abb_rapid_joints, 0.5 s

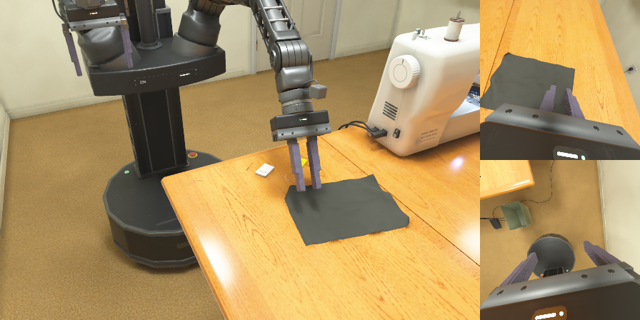R joints -14 -5 -1 123 -21 68 22, 374 -196 202, 0 0 -100, 0 -100 0, 110. L joints -5 69 0 43 -21 34 1, 838 109 59, 59 -12 -80, -21 -98 0, 22. Torso joints 480. Camera 1330 -266 541, -75 34 -57, 42 91 -1
T_ROB_R: MoveAbsJ [-13.7,-5.3,-1.0,123.5,-21.3,67.9,21.9], vmax, fine, tool0;
T_ROB_R: g_MoveTo 110.0;
T_ROB_L: MoveAbsJ [-5.1,69.2,-0.4,43.1,-21.4,33.7,0.6], vmax, fine, tool0;
T_ROB_L: g_MoveTo 22.3;
Set_torso [480.4];

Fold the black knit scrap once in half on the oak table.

T_ROB_R: MoveAbsJ [-12.6,-5.7,0.3,122.8,-20.9,69.0,21.6], vmax, fine, tool0;
T_ROB_L: MoveAbsJ [-5.2,68.8,-0.3,42.9,-21.4,34.3,0.5], vmax, fine, tool0;
Set_torso [464.0];
